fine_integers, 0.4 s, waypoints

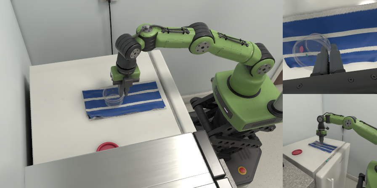R 577 7 50, 6 0 -100, -100 -1 -6, 8. Camera 744 668 882, -22 -59 -78, -96 26 7
57667,665,4981,-22043,21770,-652,824

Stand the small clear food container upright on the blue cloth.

57639,681,4891,-22058,21776,-637,3024
